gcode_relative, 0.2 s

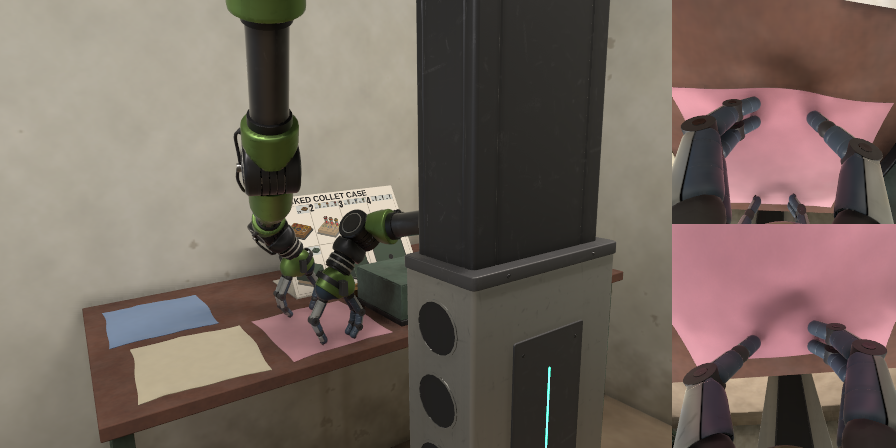R 365 -10 17, 0 0 -100, -1 -100 0, 52, tips 0 -35 145, 12 34 147, -12 34 146. L 560 -12 18, 0 0 -100, -1 -100 0, 51, tips 0 34 146, 12 -34 147, -12 -34 147. Base. Camera -531 480 474, 86 -48 -20, -49 -87 -4

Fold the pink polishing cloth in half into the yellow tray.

T1 G91 G1 X-0.4 Y-0.5 Z-1.8 A0.0 B0.0 C0.0 S51.4
T2 G91 G1 X-0.5 Y-0.6 Z-0.8 A0.0 B0.0 C0.0 S51.3
